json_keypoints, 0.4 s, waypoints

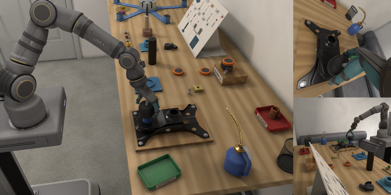R 511 -49 119, -15 16 -98, 68 -70 -22, 75, tips 13 -4 104, 20 83 105, 5 83 105. Base. Camera 396 -820 817, 11 76 -64, 99 -15 -1
{"arm": {"points": [529.2, -67.7, 236.2, 479.0, -15.5, 129.5, 543.2, -81.8, 108.7], "thumb": [12.7, -4.3, 104.3], "index": [19.8, 83.2, 105.2], "middle": [5.0, 82.7, 105.2]}, "base": [0.0, 0.0, 0.000]}

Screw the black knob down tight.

{"arm": {"points": [535.5, -42.5, 238.3, 466.4, -61.1, 130.9, 556.0, -36.7, 111.0], "thumb": [13.1, -5.0, 104.3], "index": [19.7, 83.1, 105.3], "middle": [4.9, 82.9, 105.2]}, "base": [0.1, 0.0, 0.000]}
